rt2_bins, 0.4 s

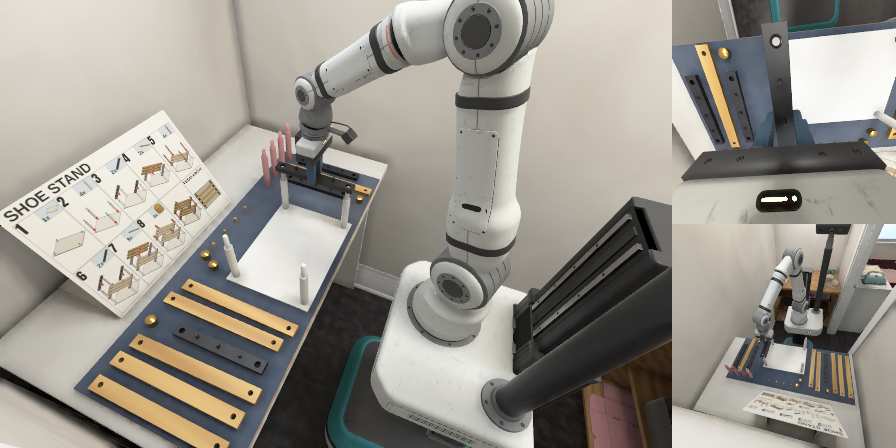R 454 -180 1034, 0 0 -100, 2 100 0, 25. Base. Camera 198 428 1572, 20 -64 -74, -93 -35 6

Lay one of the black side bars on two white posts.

0 128 128 108 128 128 128 220 128 128 128
